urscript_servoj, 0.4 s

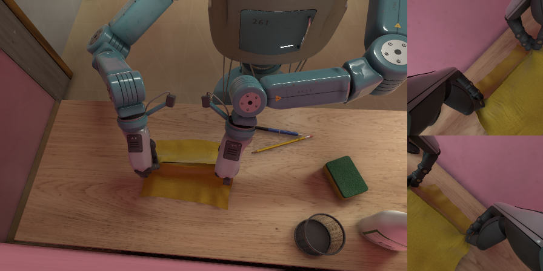R joints 57 51 -28 110 49 -85 33, 587 -302 51, 0 5 -100, 100 3 0, 0, tips 15 33 124, 22 45 124, 4 44 123. L joints 102 -5 -89 75 52 -76 77, 590 -123 50, -1 -6 -100, -99 14 0, 0, tips 15 -31 124, 22 -45 124, 5 -45 124. Torso joints 166. Camera 794 -104 717, -41 -11 -91, -9 99 -8
servoj([0.9888, 0.8826, -0.4878, 1.9249, 0.8487, -1.4763, 0.5808]) # right
rq_move(255) # right
set_thumb([0.015, 0.033, 0.124]) # right
set_index([0.022, 0.045, 0.124]) # right
set_middle([0.004, 0.044, 0.123]) # right
servoj([1.7813, -0.0787, -1.5585, 1.3139, 0.9025, -1.3318, 1.3435]) # left
rq_move(255) # left
set_thumb([0.015, -0.031, 0.124]) # left
set_index([0.022, -0.045, 0.124]) # left
set_middle([0.005, -0.045, 0.124]) # left
set_torso([0.166])

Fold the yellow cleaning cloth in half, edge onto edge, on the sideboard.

servoj([1.0059, 0.8829, -0.4842, 1.9262, 0.8633, -1.4936, 0.5760]) # right
set_thumb([0.017, 0.052, 0.117]) # right
set_index([0.019, 0.034, 0.119]) # right
set_middle([0.005, 0.041, 0.122]) # right
servoj([1.7939, -0.0795, -1.5466, 1.3171, 0.9124, -1.3483, 1.3424]) # left
set_thumb([0.017, -0.052, 0.117]) # left
set_index([0.019, -0.034, 0.119]) # left
set_middle([0.005, -0.042, 0.122]) # left
